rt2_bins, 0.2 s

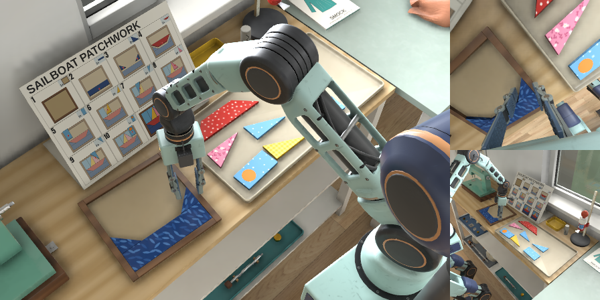R 483 173 48, -16 6 -98, -35 -93 0, 41. Base. Camera -101 482 1177, 45 -33 -83, -59 -80 -1

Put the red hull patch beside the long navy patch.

0 136 116 136 125 126 113 135 128 128 128
